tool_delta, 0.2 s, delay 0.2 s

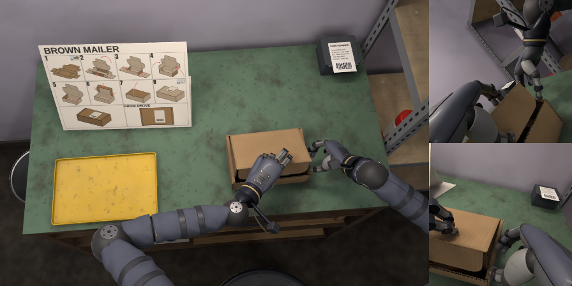R 299 1181 397, -47 88 -5, 0 6 100, 32, tips 16 24 124, 23 71 125, 7 70 125, -10 40 66, -21 39 60. L 191 1141 368, 38 78 50, -47 63 -62, 58, tips 16 -10 124, 24 -84 126, 6 -83 125, -10 -40 65, -22 -39 59. Base. Camera 1266, 0 93 36, 100 0 0

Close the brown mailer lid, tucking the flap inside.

R498502506500499500501t495500499i500501500r500500500l500500500 L505514508463500492499t496500500i500502500r500500501l500500499 B500500500
